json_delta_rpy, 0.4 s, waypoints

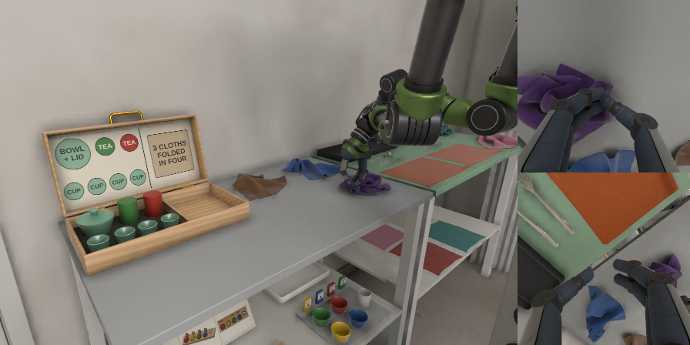R 522 -302 990, 0 0 -100, -84 54 0, 27, tips 0 -23 145, 12 21 146, -12 21 146. L 444 -45 894, 0 0 -100, 42 91 0, 0, tips 0 4 145, 12 -6 146, -12 -7 146. Base. Camera -204 841 1290, 76 -57 -32, -60 -80 -1

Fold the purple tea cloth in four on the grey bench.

{"right": {"position": {"x": 1.3, "y": 33.6, "z": -12.3}, "rotation": {"roll": 0.0, "pitch": -0.1, "yaw": 6.2}, "grip": 0.20, "thumb": {"thumb_x": 0.0, "thumb_y": 2.0, "thumb_z": 0.2}, "index": {"index_x": 0.0, "index_y": -1.0, "index_z": 0.2}, "middle": {"middle_x": 0.0, "middle_y": -1.0, "middle_z": 0.2}}, "left": {"position": {"x": 16.7, "y": 21.6, "z": 0.8}, "rotation": {"roll": 0.0, "pitch": -0.3, "yaw": -13.7}, "thumb": {"thumb_x": 0.0, "thumb_y": -23.5, "thumb_z": -13.8}, "index": {"index_x": 0.0, "index_y": 18.1, "index_z": -9.1}, "middle": {"middle_x": 0.0, "middle_y": 17.7, "middle_z": -8.4}}, "base": {"forward": 0.0, "left": -0.1, "turn_left": 0.0}}
